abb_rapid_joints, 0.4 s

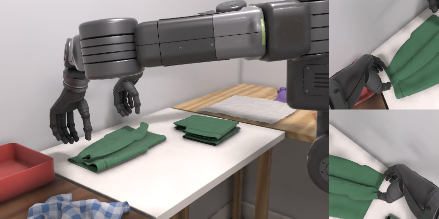R joints 93 11 -105 61 -100 67 -118, 602 -43 73, -31 4 -95, 94 -12 -31, 44, tips 15 17 124, 21 76 125, 4 76 125, -12 77 122, -27 79 109. L joints 87 39 -94 79 75 -66 36, 574 215 73, -31 4 -95, -94 12 31, 44, tips 15 -18 125, 21 -76 125, 4 -76 126, -12 -77 122, -28 -79 109. Torso joints 269. Base. Camera -96 897 408, 50 -82 -27, -86 -52 -1
T_ROB_R: MoveAbsJ [93.1,10.8,-105.0,61.2,-100.2,67.0,-117.7], vmax, fine, tool0;
T_ROB_R: g_MoveTo 44.0;
T_ROB_R: Set_thumb [14.9,17.3,124.4];
T_ROB_R: Set_index [21.2,76.3,125.2];
T_ROB_R: Set_middle [4.0,76.3,125.2];
T_ROB_R: Set_ring [-12.5,76.9,121.8];
T_ROB_R: Set_little [-27.5,78.8,109.3];
T_ROB_L: MoveAbsJ [87.4,38.7,-93.6,78.9,75.2,-66.2,36.5], vmax, fine, tool0;
T_ROB_L: g_MoveTo 43.5;
T_ROB_L: Set_thumb [14.7,-17.7,124.6];
T_ROB_L: Set_index [21.0,-76.1,125.4];
T_ROB_L: Set_middle [4.1,-76.3,125.6];
T_ROB_L: Set_ring [-12.4,-76.7,121.7];
T_ROB_L: Set_little [-27.7,-78.9,109.3];
Set_torso [268.5];
Set_base [0.0,0.0,0.0];

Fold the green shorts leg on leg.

T_ROB_R: g_MoveTo 44.2;
T_ROB_R: Set_thumb [15.0,17.4,124.4];
T_ROB_R: Set_index [21.1,75.9,125.1];
T_ROB_R: Set_middle [4.0,76.4,125.2];
T_ROB_R: Set_ring [-12.4,76.5,121.8];
T_ROB_R: Set_little [-27.4,78.5,109.3];
T_ROB_L: MoveAbsJ [87.3,38.9,-93.6,79.2,75.1,-66.2,36.6], vmax, fine, tool0;
T_ROB_L: g_MoveTo 43.3;
T_ROB_L: Set_thumb [14.9,-18.0,124.6];
T_ROB_L: Set_middle [4.1,-76.4,125.5];
T_ROB_L: Set_ring [-12.4,-76.0,121.7];
T_ROB_L: Set_little [-27.7,-79.1,109.3];
Set_base [-0.2,0.1,0.0];
